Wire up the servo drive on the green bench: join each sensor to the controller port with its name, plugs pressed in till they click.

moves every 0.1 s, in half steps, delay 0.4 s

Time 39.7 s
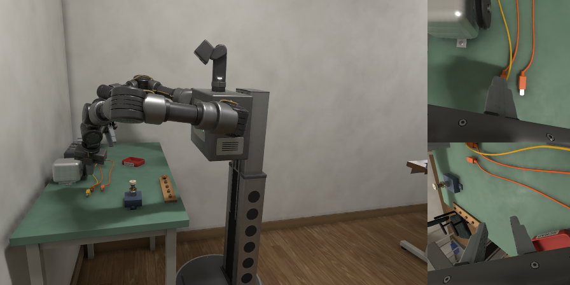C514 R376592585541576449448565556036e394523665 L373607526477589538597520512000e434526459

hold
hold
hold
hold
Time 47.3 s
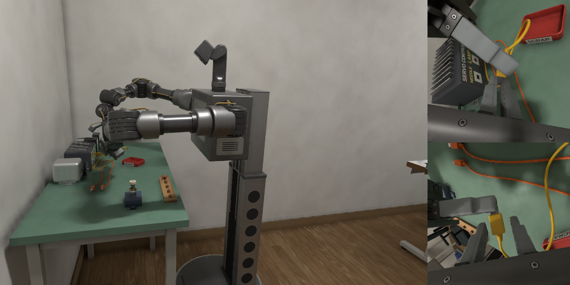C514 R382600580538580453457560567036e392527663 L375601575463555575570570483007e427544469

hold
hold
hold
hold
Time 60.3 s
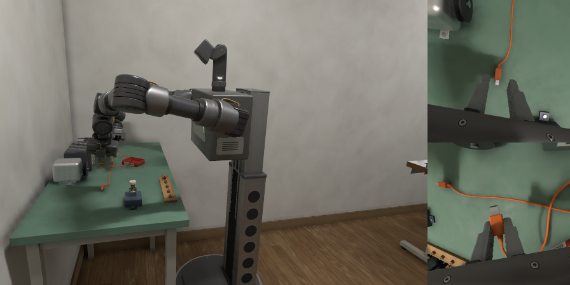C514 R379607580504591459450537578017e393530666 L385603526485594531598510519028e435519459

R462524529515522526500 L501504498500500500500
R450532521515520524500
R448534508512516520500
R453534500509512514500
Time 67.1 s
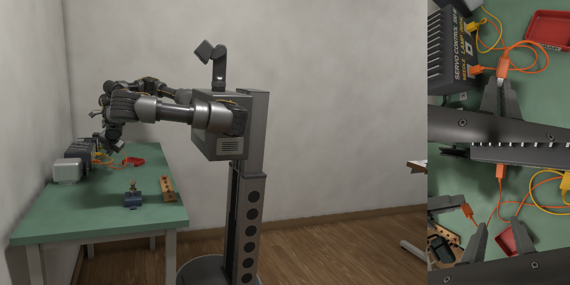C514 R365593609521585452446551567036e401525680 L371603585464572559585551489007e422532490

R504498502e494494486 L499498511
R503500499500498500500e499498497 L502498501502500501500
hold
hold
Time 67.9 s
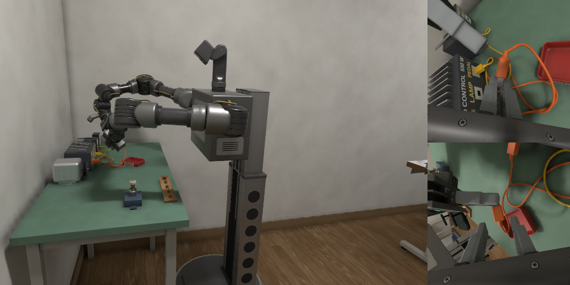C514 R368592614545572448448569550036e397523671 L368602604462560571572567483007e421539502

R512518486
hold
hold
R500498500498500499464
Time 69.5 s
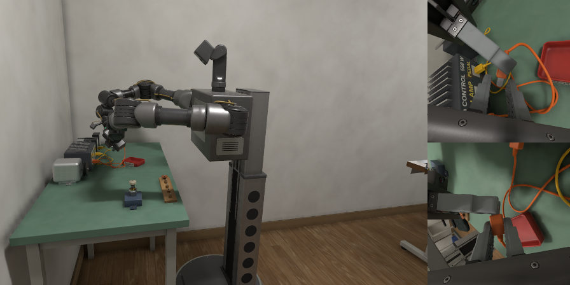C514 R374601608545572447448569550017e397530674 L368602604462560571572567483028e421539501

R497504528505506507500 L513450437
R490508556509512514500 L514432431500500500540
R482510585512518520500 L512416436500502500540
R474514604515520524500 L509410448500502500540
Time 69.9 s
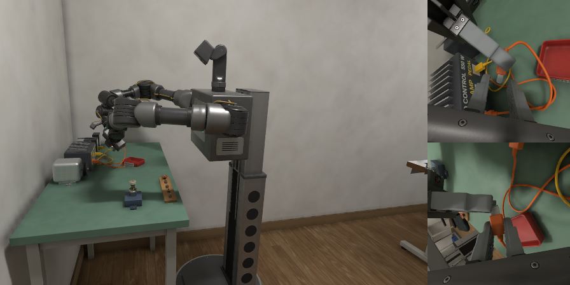C514 R374601608545572447448569550017e397530674 L368600601462560570572567483028e421539500

R468516610518522526500e553494567 L505426453500500500540
R461516611518524526500e552492560 L502450454498500499540
R460514605518524526500 L502492467500500500540
R457514606518524526500 L501524480500500500531
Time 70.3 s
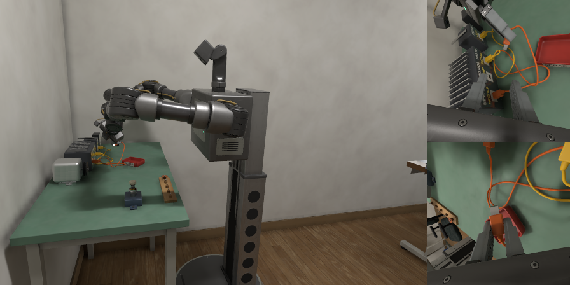C514 R371602621532579449446560559017e403530683 L371586588462559571572567483043e424528486

R456514608518522526500 L501530494
R452514611517522527500
R454514607517524527500
R454514603517524527500
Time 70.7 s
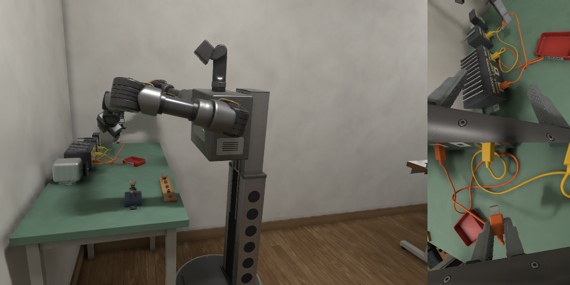C514 R363606644509589456448542575017e413529695 L372579580461560570572567483101e427521477

R449516600518524526500
R444522592518524526500e519510515
R437530575516522525500 L498500499
R433534553516518522500
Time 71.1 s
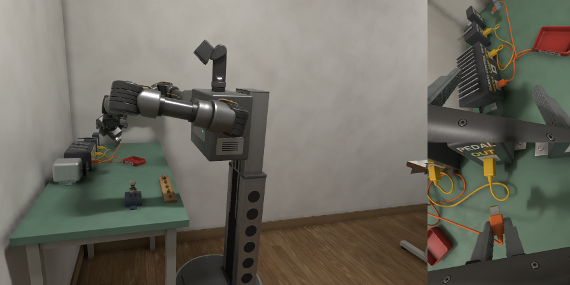C514 R353609666485593467456523587017e422532703 L372581580462560570572567483110e427523477

R442536523512512516500
R454532501506508510500
R473518490502504505500
hold
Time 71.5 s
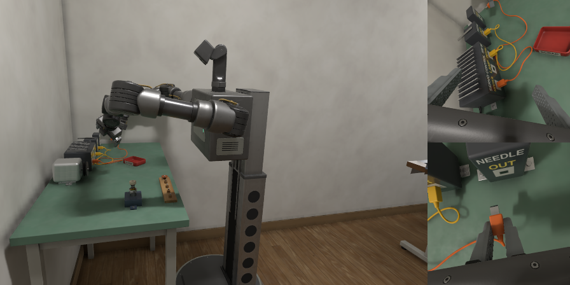C514 R341614684465592482468506594017e425535706 L372581579462560570572567483110e427523477

hold
hold
R501500498
hold
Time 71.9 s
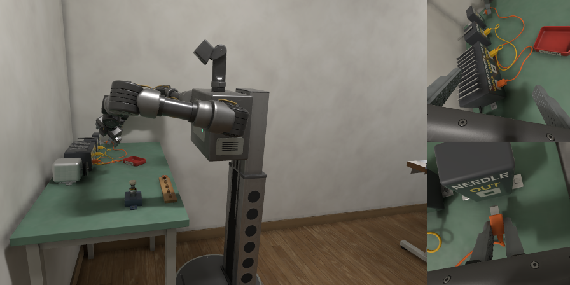C514 R333619685458590488473500596017e421537703 L371581579462560570572567483110e427523477

hold
hold
hold
R488500493
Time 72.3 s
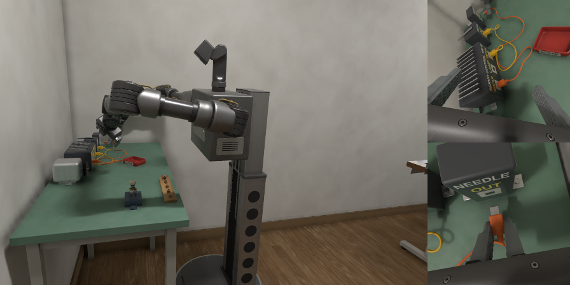C514 R333619685458590488473500596017e421537703 L372581579462560570572567483110e427523477

R476500490
R474500489
R480500491
R484498496
R484498496
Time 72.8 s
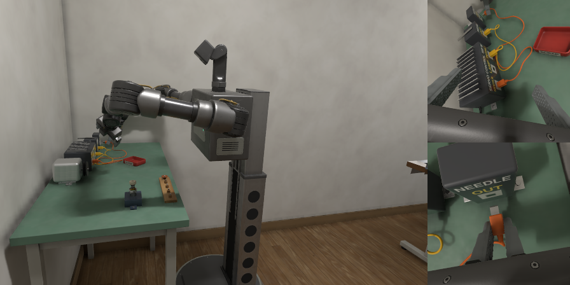C514 R332619684458590488472500596017e420537702 L372581580462560570572567483110e427523477

R480500494
R477500492
R475500491
R472500492
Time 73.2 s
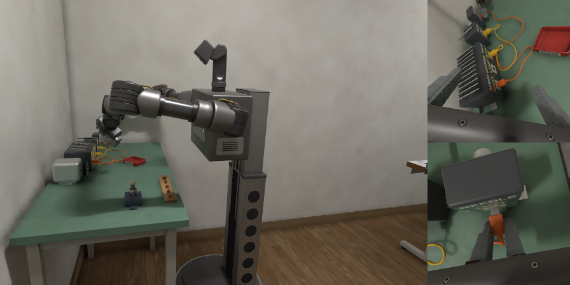C514 R328619683459590488472500596017e416537699 L372581579462560570572567483110e427523477

R473500490500500504500
R473500490 L493504496
hold
hold
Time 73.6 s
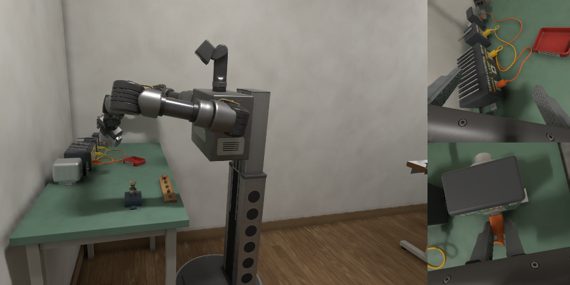C514 R327619683460591488473500596017e413537696 L372581580462560571572567483110e427523477

R478500490
R473500490 L496504500
hold
R475500491
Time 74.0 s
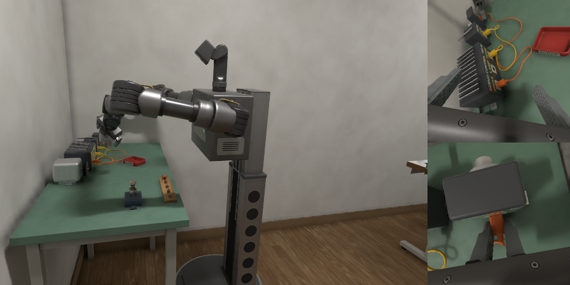C514 R326619683460591489473500596017e412537695 L372581579462560570572567483110e427523476

R488500496 L493504501
R501500498e517494516
R503500499
R502500496
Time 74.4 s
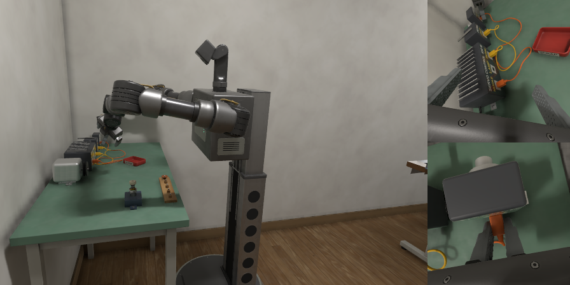C514 R326619683460591489473500596017e411537695 L373581579461560570572567483110e427523477

hold
R502500496 L500500500
hold
hold
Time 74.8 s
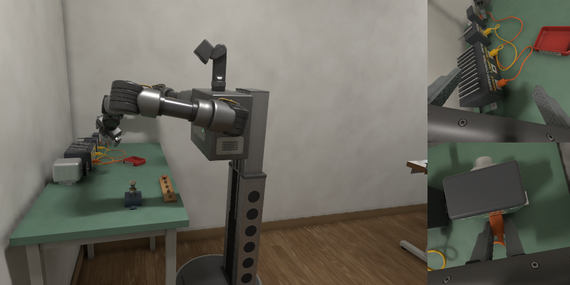C514 R326619683458590489473500596017e413536697 L371581579462560570572567483110e427523476

R503500499500500500519
hold
hold
R499498497 L501498498
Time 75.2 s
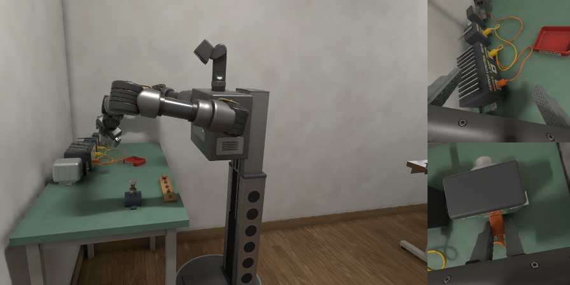C514 R326620683458590488473500596017e414537697 L371581579462560570572567483110e427523477

R501494498
R517480502
R536460510
R550436513
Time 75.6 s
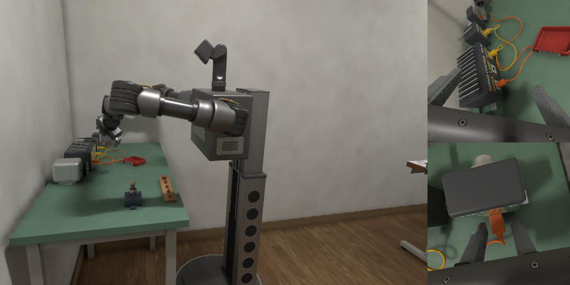C514 R326620683458590489473500596036e414537697 L372581579462560570572567483110e427523477

R555420516500500500540
R552414514498498499540
R544424512498498499540
R532454508501500498540
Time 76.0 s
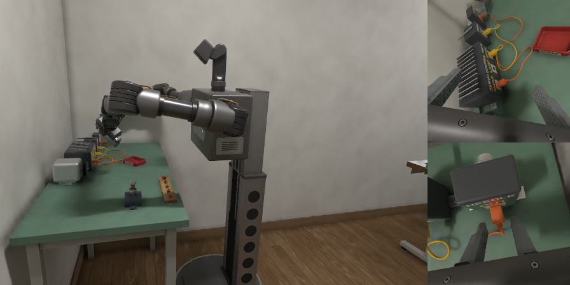C514 R330614684458590489473499596036e418535700 L371581579462560570572567483110e427523477

R526482507501500498540
R514498503500500500534
hold
hold
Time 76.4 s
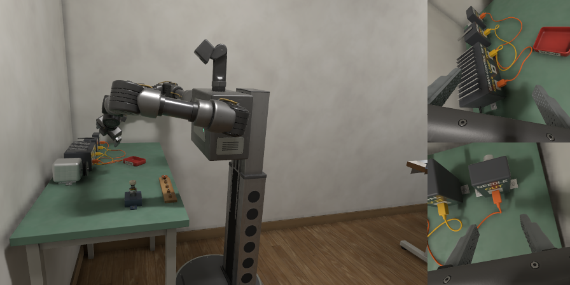C514 R340598687457590488472500596071e428532708 L372581579462560570572567483110e427523477

hold
hold
hold
hold
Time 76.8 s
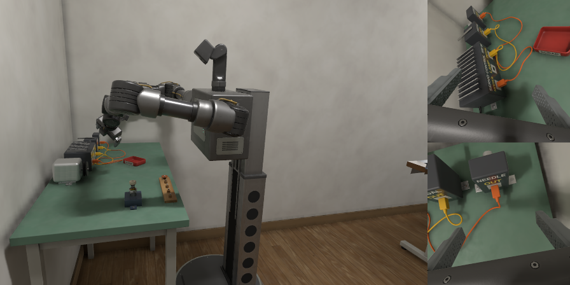C514 R343597688457590488472500596110e431533710 L372581579462560570572567483110e427523477

hold
R500498500
hold
R500498500
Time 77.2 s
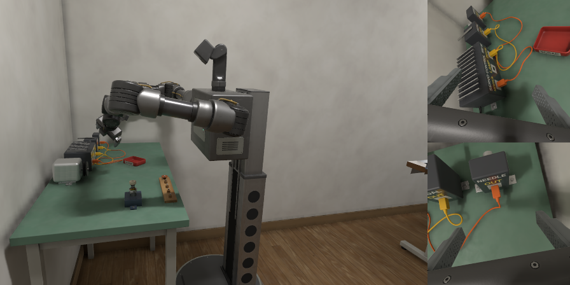C514 R343597687458590488472500596110e431533710 L372581579462560570572567483110e427523477

hold
hold
hold
hold
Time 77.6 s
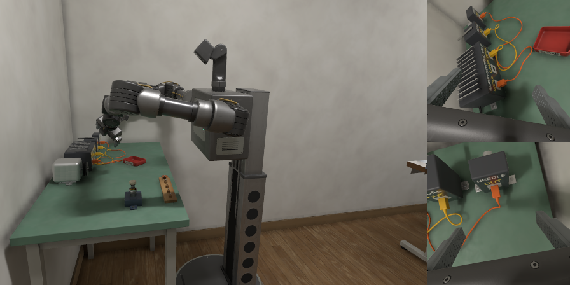C514 R343597688458590488472500596110e431533710 L372581579462560570572567483110e427523477

done
